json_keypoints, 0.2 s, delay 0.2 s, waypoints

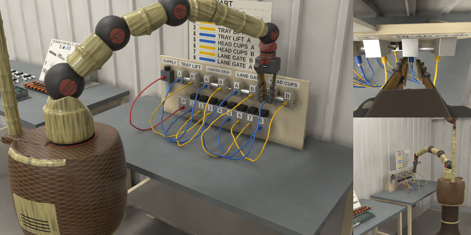R 643 -548 231, 10 -2 -99, -25 -97 0, 25. Base. Camera -959 -829 805, 85 37 -38, 39 -92 -2
{"arm": {"points": [631.0, -545.5, 350.2, 648.4, -526.8, 230.9, 637.2, -569.9, 230.8]}, "base": [0.0, 0.0, 0.000]}

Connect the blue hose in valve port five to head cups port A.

{"arm": {"points": [618.8, -539.6, 370.3, 635.5, -521.6, 250.8, 623.9, -564.5, 250.9]}, "base": [0.3, 0.8, 0.000]}
